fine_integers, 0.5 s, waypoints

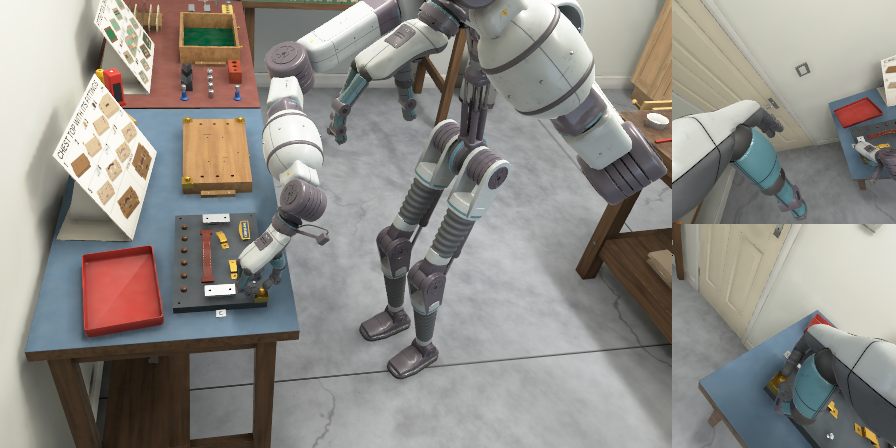R 736 206 844, 1 0 -100, 100 1 1, 2, tips 24 40 134, 27 71 136, 9 54 88. L 646 427 1416, 0 0 -100, -100 0 0, 119, tips 21 14 152, 30 -130 154, 6 -130 154. Base. Camera 1181 1108 1906, -45 -63 -64, -86 51 10
73592,20587,84395,22093,22287,75,227,2394,4005,13366,2714,7137,13599,851,5407,8815,64583,42743,141623,22183,-22210,0,11900,2141,1353,15193,2992,-12962,15359,581,-13013,15448,0,0,0

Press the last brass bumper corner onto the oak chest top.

71369,14891,88194,22105,22320,53,0,2496,4813,13074,2811,6339,13199,855,5414,8158,64573,42754,141527,22180,-22207,-17,11900,2138,1352,15194,2993,-12959,15360,581,-13010,15449,-1,12,0
